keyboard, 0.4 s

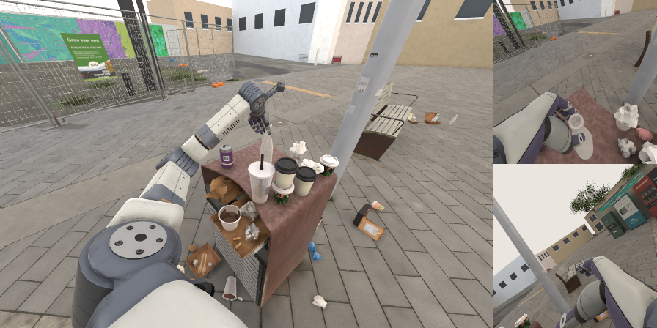R 481 318 -72, -7 11 99, 95 -29 10, 96, tips 15 -12 123, 21 106 124, 4 106 125, -13 107 122, -28 104 102. L 93 299 675, 43 90 10, 23 -1 -97, 21, tips 14 -27 125, 22 -63 126, 4 -62 126, -12 -55 122, -28 -57 109. Head 46 36. Camera 1408, 0 58 81, 100 0 0

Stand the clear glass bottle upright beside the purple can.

L> a14 s8 q3 x15
